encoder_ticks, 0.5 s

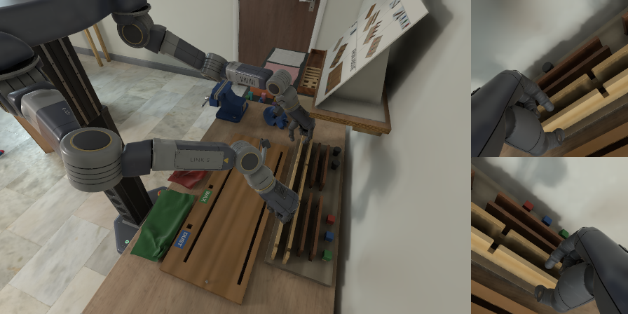R joints 16 84 -105 49 69 -46 47, 711 -121 117, -1 0 -100, 100 0 -1, 15, tips 15 25 124, 15 67 125, 6 44 74, -10 40 66, -21 39 60. L joints 22 62 -54 51 34 -61 19, 711 208 117, 0 0 -100, -100 1 0, 16, tips 15 -25 124, 15 -68 125, 6 -43 74, -10 -41 66, -21 -39 60. Torso joints 691. Base. Camera 700 -485 720, -23 64 -74, 94 35 1
2226,3009,849,2603,2829,1523,2587,15,15,25,124,15,67,125,6,44,74,-10,40,66,-21,39,60,2301,2753,1436,2627,2440,1357,2261,16,15,-25,124,15,-68,125,6,-43,74,-10,-41,66,-21,-39,60,691,0,0,2048

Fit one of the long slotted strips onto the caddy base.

2196,2992,863,2536,2844,1536,2543,0,15,39,122,16,54,123,7,44,72,-10,40,63,-21,39,57,2275,2771,1447,2561,2452,1391,2238,8,15,-29,124,14,-66,125,6,-44,74,-10,-40,66,-21,-38,60,691,0,0,2048
